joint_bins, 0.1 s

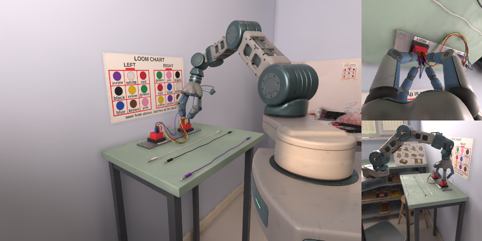R joints 86 -27 43 70 -43 63 -56, 421 -486 942, 24 19 -95, 76 58 31, 35, tips 0 -28 157, 27 0 157, 0 27 157, -28 0 157. Torso joints 578. Base. Camera 239 434 1120, 22 -95 -22, -98 -22 -4

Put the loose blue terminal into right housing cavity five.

126 130 126 128 126 129 132 70 128 128 128 128 128 128 128 128 128 128 128 128 128 128 128 128
